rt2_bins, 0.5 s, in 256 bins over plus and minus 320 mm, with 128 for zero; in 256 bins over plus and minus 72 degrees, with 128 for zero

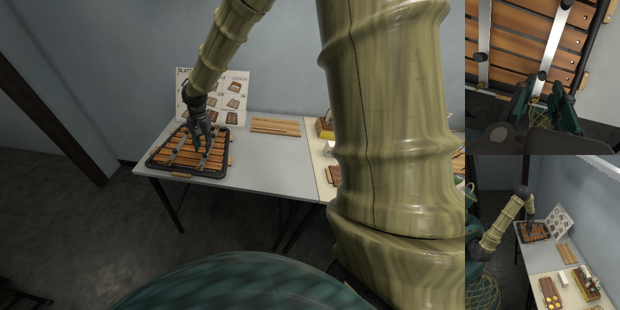R 692 -75 99, 0 0 -100, -48 -88 0, 34. Base. Head -18 45. Camera 128 -26 592, 67 -22 -71, -31 -95 0

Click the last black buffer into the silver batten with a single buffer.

0 107 129 157 128 128 128 178 128 128 128 128 128
